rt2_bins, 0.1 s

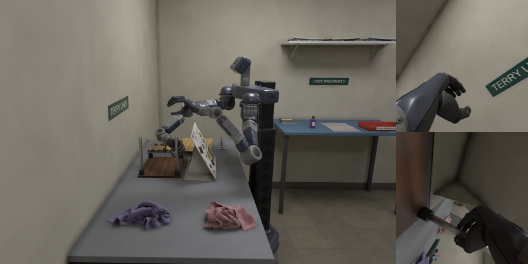R 524 176 933, 20 93 -30, -98 19 -6, 13, tips 15 29 124, 21 58 126, 4 57 125, -13 56 121, -28 54 109. L 579 320 1245, 92 -8 -38, -37 3 -93, 34, tips 15 -22 124, 21 -71 126, 4 -71 125, -12 -72 122, -27 -74 109. Base. Camera 821 1857 1508, -24 -94 -24, -97 24 0

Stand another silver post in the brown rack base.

0 128 128 128 128 128 128 212 128 126 128 128 130 128 128 130 128 128 129 128 128 129 128 128 128 128 128 128 128 166 128 128 128 128 128 128 128 128 128 128 128 128 128 128 128 128 128 128
